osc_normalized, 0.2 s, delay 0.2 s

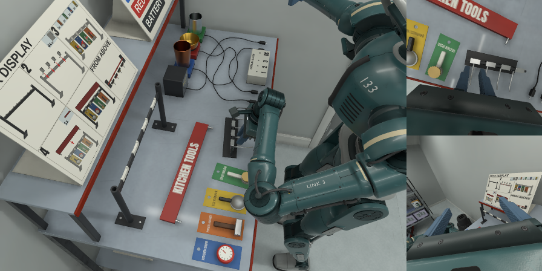R 368 -78 570, 64 76 -7, 77 -64 0, 110. L 386 5 91, 32 1 -95, 4 -100 1, 22. Base. Camera 419 626 954, 9 -57 -81, -99 -16 0

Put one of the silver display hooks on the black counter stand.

[0.000, 0.000, 0.000, 0.000, 0.000, 0.000, -1.00, 0.000, 0.004, -0.070, 0.013, 0.001, 0.014, 0.60, 0.000, 0.000, 0.000]
